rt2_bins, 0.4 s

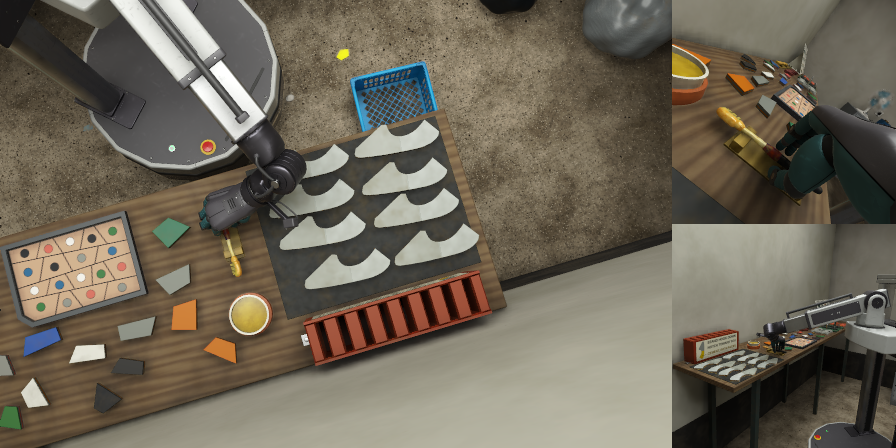R 463 -361 828, -14 -25 -96, -63 -73 28, 24, tips 16 27 122, 21 66 123, 4 67 123, -12 68 119, -28 68 108. Base. Camera 727 -357 2144, -4 8 -100, 90 44 0

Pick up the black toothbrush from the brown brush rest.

0 128 128 128 128 128 128 226 127 131 128 128 126 127 128 123 128 128 123 128 128 125 128 128 128 128
